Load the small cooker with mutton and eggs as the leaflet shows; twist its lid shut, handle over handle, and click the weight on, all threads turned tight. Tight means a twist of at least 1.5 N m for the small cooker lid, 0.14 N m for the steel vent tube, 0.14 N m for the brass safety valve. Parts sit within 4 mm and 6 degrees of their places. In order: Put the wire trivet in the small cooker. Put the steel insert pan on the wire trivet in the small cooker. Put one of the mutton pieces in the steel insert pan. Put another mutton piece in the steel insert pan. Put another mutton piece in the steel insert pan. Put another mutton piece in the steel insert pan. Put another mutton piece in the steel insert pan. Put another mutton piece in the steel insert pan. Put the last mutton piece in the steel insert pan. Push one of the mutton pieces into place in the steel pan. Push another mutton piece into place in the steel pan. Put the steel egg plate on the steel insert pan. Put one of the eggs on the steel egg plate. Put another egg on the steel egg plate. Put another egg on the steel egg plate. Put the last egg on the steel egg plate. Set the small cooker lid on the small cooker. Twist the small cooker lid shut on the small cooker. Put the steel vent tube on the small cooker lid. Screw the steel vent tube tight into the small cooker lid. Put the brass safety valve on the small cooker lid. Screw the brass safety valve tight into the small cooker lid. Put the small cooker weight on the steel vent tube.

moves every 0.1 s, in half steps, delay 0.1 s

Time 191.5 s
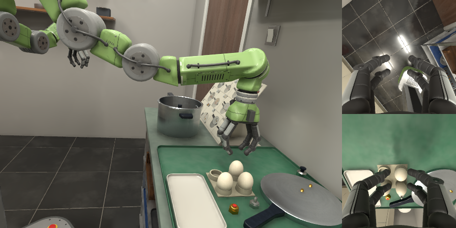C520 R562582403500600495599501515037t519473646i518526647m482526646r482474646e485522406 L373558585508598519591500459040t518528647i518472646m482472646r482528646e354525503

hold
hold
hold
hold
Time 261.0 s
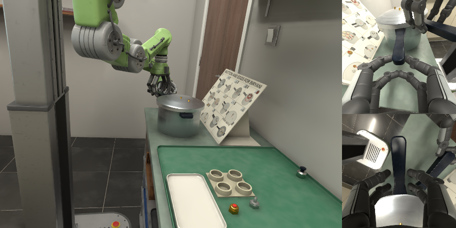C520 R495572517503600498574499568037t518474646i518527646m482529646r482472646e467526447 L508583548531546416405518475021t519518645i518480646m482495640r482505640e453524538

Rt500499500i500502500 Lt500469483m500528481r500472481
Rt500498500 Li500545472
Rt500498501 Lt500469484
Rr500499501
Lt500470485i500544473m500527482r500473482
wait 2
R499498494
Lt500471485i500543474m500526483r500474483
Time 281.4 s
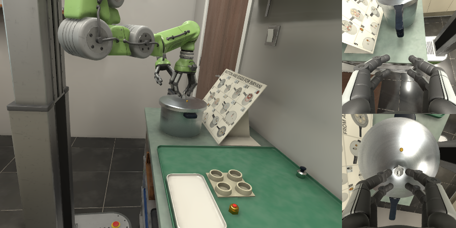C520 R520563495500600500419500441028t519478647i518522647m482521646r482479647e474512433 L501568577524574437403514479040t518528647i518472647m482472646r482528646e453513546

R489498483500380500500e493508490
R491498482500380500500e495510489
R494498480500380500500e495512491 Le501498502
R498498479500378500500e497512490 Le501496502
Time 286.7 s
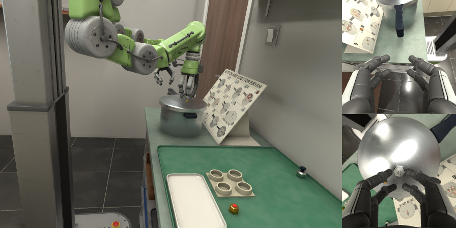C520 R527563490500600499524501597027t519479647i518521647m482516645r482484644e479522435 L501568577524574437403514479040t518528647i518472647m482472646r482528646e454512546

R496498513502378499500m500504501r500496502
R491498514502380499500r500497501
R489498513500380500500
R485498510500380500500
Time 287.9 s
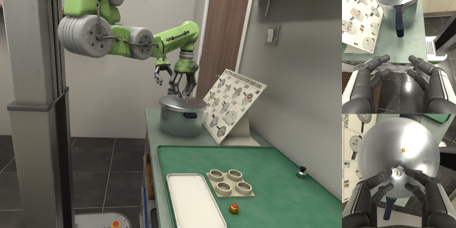C520 R520563494500600499426500433027t519479647i518522647m482521646r482479646e473512433 L501568577524574437403514479040t518528647i518472647m482472646r482528646e454512546

R491498482501380502500e494512488
R494498480500380500500e495508489
R498500479500380500500e495506489
R502500479500378500500e498506492
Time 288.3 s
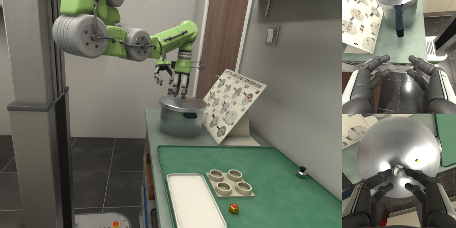C520 R519563491500600500501500400027t519479647i518522647m482521646r482479646e472514430 L501568577524574437403514479040t518528647i518472647m482472646r482528646e454512546

R506500481500382500500e501508493
R505502484500394500500e502504495
R507504487500414500500t500503500i500497500m500498501r500502501
R505506493500450500500t500505500i500494500m500496501r500504501
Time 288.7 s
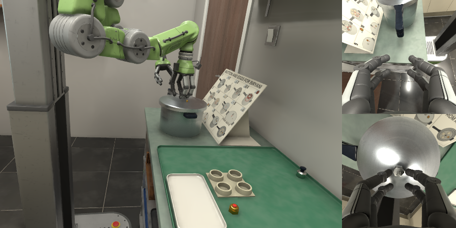C520 R520563488500600500571500430027t519479647i518522647m482521646r482479646e472514429 L501568577524574437403514479040t518528647i518472647m482472646r482528646e454512546

R500506496500480500500t500505500m500496500r500505500
R498504496t499500500i500495500m500495500r500506500
R497502499500506500500t500505498i500493497m500494497r500507497
R496502500500532500500t500510496i500486494m500488495r500512495
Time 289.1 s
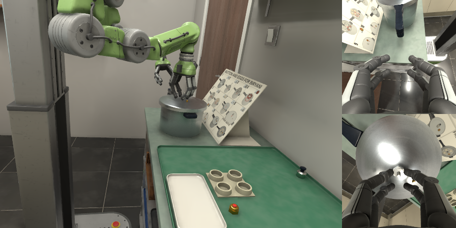C520 R520564487500600500581500441021t518481647i518518647m482517647r482484647e472514429 L501568577524574437403514479040t518528647i518472647m482472646r482528646e454512546

R491500505500562500500t500514495i500482492m500484493r500515493
R489500510500592500500m500488495
R491500514500610500500t500514495i500482493m500492497
R494500514500620500500
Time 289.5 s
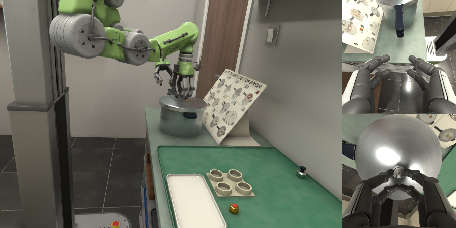C520 R519565489500600500544500410018t518483646i518517646m482506642r482494642e472518430 L501568577524574437403514479040t518528647i518472647m482472646r482528646e454512546

R497500515500622500500
R501500515500622500500
R505500513500620500500
R508500512500620500500
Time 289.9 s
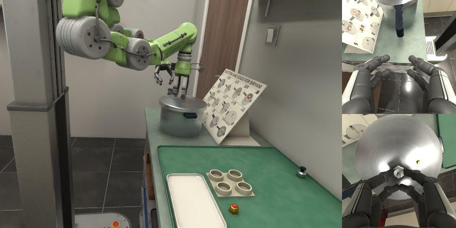C520 R519565493500600500462500408018t518483646i518517646m482506642r482494642e474522434 L501568577524574437403514479040t518528647i518472647m482472646r482528646e454512546

R512500510500622500500
R514500506500622500500
R515500503500620500500e514508513
R515500499500620500500e511500508
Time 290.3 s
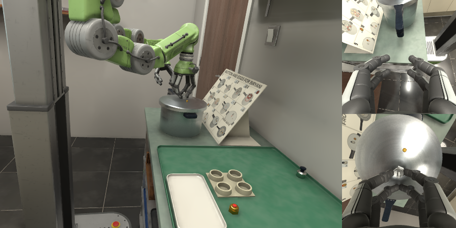C520 R522565495500600500405500468018t518483646i518517646m482506642r482494642e477525437 L501568577524574437403514479040t518528647i518472647m482472646r482528646e454512546

R516500496500620500500e509498504
R516500492500622500500e510500502
R514500488500622500500e506500499
R512500485500622500500e505502497
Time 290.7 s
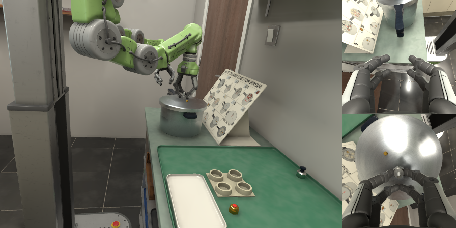C520 R525565495500600500413500550018t518483646i518517646m482506642r482494642e479524437 L501568577524574437403514479040t518528647i518472647m482472646r482528646e453512546

R509500482500620500500e504502494
R505500479500620500500e500502491
R502500479500622500500e497500490
R498500479500622500500i499481492e497502490
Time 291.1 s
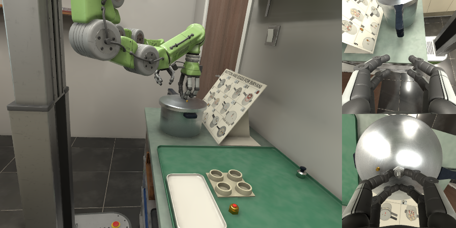C520 R527565492500600500480500598018t518483646i518517646m482506642r482494642e479525435 L501568577524574437403514479040t518528647i518472647m482472646r482528646e454512546

R493500479499620498500i499481492e495504491
R490500480500620500500i499481492e493504490
R489500483500618500500i499481492e493502490
R488500486500604500500i499481492e492500493
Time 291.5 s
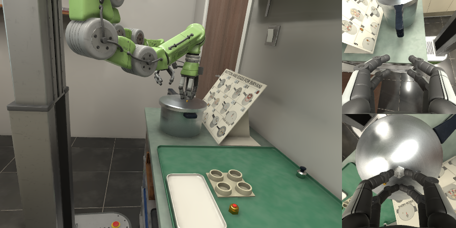C520 R526565488500600500561500580018t518484646i518517646m482506642r482494642e477525433 L501568577524574437403514479040t518528647i518472647m482472646r482528646e454512546

R488498490500584500500i498481492e494504496
R492498493500550500500i498481492e497504499
R495500496500520500500i498481492
Ri498481492
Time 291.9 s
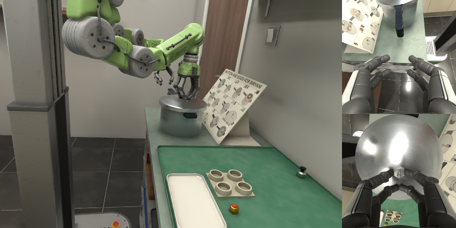C520 R525565487500600500591500541018t518483646i518517646m482506642r482494642e476526432 L501568577524574437403514479040t518528647i518472647m482472646r482528646e454512546

Ri498481492
Rt500509497i499485495m500495498r500505498
R499496498t500503499i500495499m500498500r500502500
R498494496t500499500i500501500m500501500r500499500
R498492496t500499500i500501500m500501500r500499500
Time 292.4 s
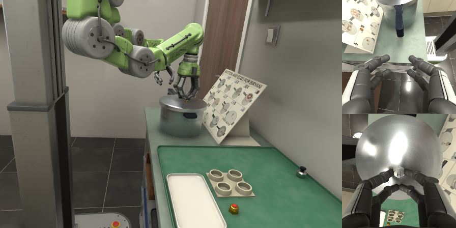C520 R525565487500600500591500541020t518482647i518518647m482507643r482493643e476526432 L501568577524574437403514479040t518528647i518472647m482472646r482528646e454512546

R499490498500496500500t500498500i500501500m500502500r500498500
R503492501500470500500t500498500i500502500m500502500r500498500
R506494504500438500500t500497499i500503499m500504500r500496500
R508496507500408500500t500498500i500502500m500509502r500491502
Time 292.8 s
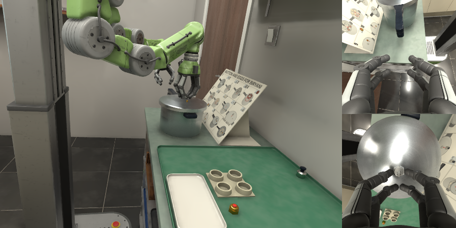C520 R525563488500600500581501559025t518480647i518521647m482509643r482491643e477524432 L501568577524574437403514479040t518528647i518472647m482472646r482528646e454512546

R510496511502388499500i500501500m500510503r500490503
R507498514502378499500m500509503r500491503
R503500514500378500500m500506502
R498498514500378500500r500497501
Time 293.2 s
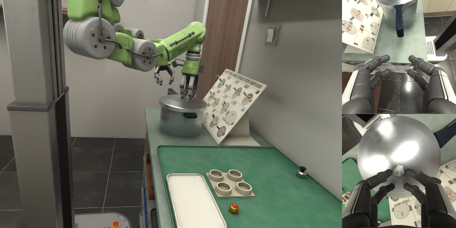C520 R527563491500600500513500599027t518478647i518522647m482519646r482480646e478520434 L501568577524574437403514479040t518528647i518472647m482472646r482528646e454512546

R495498516500378500500
R492498515502376499500m500501500
R489498513502376499500m500501500r500499500
R484500508500378500500
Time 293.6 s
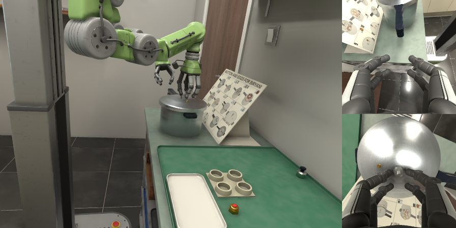C520 R526563494500600500432500574028t518478647i518522647m482521646r482479646e478516435 L501568577524574437403514479040t518528647i518472647m482472646r482528646e454512546

R483498506500378500500
R481498503500378500500
R479498499500378500500
R479500495500378500500
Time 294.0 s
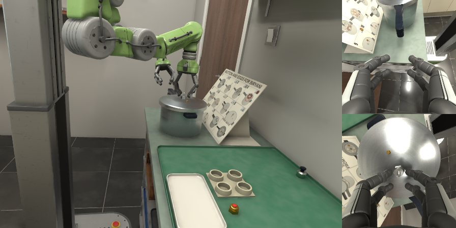C520 R523563495500600500400500497028t518478647i518522647m482521646r482479646e476512435 L501568577524574437403514479040t518528647i518472647m482472646r482528646e454512546

R480500492500376500500e488496490
R483498489500376500500e490504489
R486498485500378500500e492510488
R489498483500378500500e492508488
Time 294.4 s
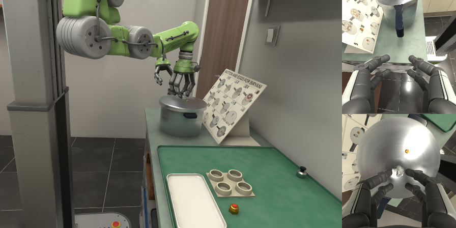C520 R519563494500600500438500422028t518478647i518522647m482522646r482479646e473512433 L501568577524574437403514479040t518528647i518472647m482472646r482528646e454512546

R493500481500378500500e495510489
R496500479500376500500e496510488
R498498479500376500500
R502498479500378500500
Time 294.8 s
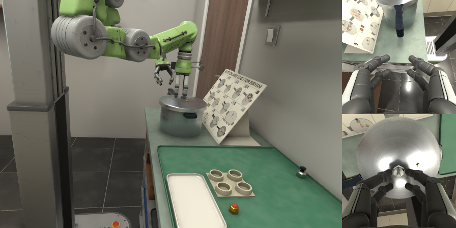C520 R519563490500600500519500402028t518478647i518522647m482522646r482479646e472513430 L501568577524574437403514479040t518528647i518472647m482472646r482528646e454512546

R506500481500380500500
R508502485500394500500
R507506487500414500500t500503500i500497500m500498500r500502500
R504506494500450500500t500505500i500495500m500492500r500508500
